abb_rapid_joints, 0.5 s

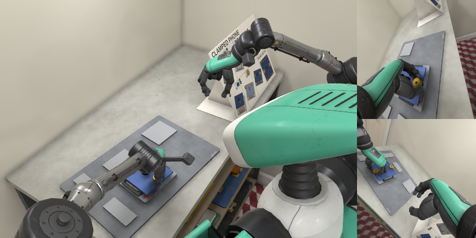R joints 123 63 -72 117 -81 83 -154, 467 -160 251, 1 0 -100, 84 54 1, 34, tips 15 22 124, 24 71 125, 6 72 125, -10 41 66, -21 39 60. L joints 155 46 -139 131 87 -33 40, 453 77 60, -1 0 -100, -75 66 1, 23, tips 15 -27 124, 24 -64 126, 6 -67 126, -10 -40 66, -21 -39 59. Torso joints 153. Base. Camera -58 425 795, 59 -49 -64, -65 -76 -1
T_ROB_R: MoveAbsJ [123.4,63.5,-71.9,117.3,-81.3,82.7,-154.2], vmax, fine, tool0;
T_ROB_R: g_MoveTo 34.1;
T_ROB_R: Set_thumb [15.1,22.3,124.3];
T_ROB_R: Set_index [23.8,71.3,125.3];
T_ROB_R: Set_middle [6.0,71.5,124.9];
T_ROB_R: Set_ring [-9.8,40.6,66.0];
T_ROB_R: Set_little [-21.4,38.8,59.6];
T_ROB_L: MoveAbsJ [155.4,46.2,-138.5,130.6,87.5,-33.0,40.3], vmax, fine, tool0;
T_ROB_L: g_MoveTo 22.9;
T_ROB_L: Set_thumb [15.1,-27.5,124.5];
T_ROB_L: Set_index [24.0,-64.1,125.7];
T_ROB_L: Set_middle [6.1,-66.7,125.5];
T_ROB_L: Set_ring [-10.0,-40.2,65.9];
T_ROB_L: Set_little [-21.4,-38.8,59.1];
Set_torso [152.7];
Set_base [0.0,0.0,0.0];

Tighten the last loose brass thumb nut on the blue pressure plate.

T_ROB_R: MoveAbsJ [123.4,63.4,-72.0,117.3,-81.4,82.7,-154.3], vmax, fine, tool0;
T_ROB_R: g_MoveTo 33.9;
T_ROB_R: Set_thumb [15.2,21.7,124.3];
T_ROB_R: Set_little [-21.2,38.8,59.7];
T_ROB_L: MoveAbsJ [142.2,54.6,-125.7,127.8,94.6,-39.1,17.4], vmax, fine, tool0;
T_ROB_L: g_MoveTo 3.8;
T_ROB_L: Set_thumb [15.5,-32.4,123.1];
T_ROB_L: Set_index [22.8,-61.3,124.4];
T_ROB_L: Set_middle [6.1,-63.2,124.1];
T_ROB_L: Set_ring [-10.0,-40.2,61.7];
T_ROB_L: Set_little [-20.4,-39.8,54.9];
